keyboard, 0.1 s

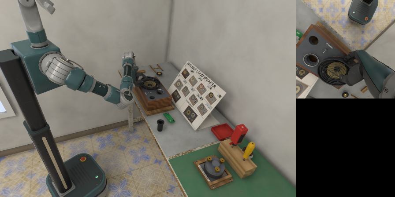R -9 754 1163, 74 56 36, -51 83 -24, 39, tips 15 20 124, 24 77 124, 7 72 125, -10 41 62, -21 40 56. Base. Camera 898, 2 62 79, 100 -3 0

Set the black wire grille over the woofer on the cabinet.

> a2 f2 s1 j1 x1 index 0 -4 1 ring 0 0 2 little 0 0 2
